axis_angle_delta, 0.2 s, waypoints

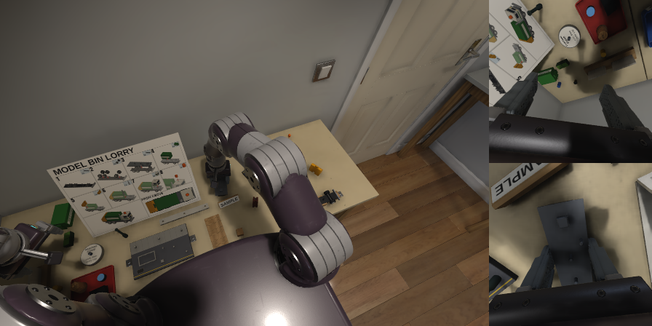R 492 -113 13, 0 0 -100, 26 97 0, 51. L 333 403 271, 28 19 -94, -71 70 -6, 94. Base. Camera 7 -25 887, 51 -21 -84, -38 -93 0

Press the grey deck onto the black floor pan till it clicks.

right position: 0.2 0.0 4.1; rotation: -0.07 -0.99 0.08 0.2; gripper: 4.1
left position: 0.0 0.0 0.0; rotation: 0.26 0.96 -0.03 0.1
base: 0.0 0.0 0.0
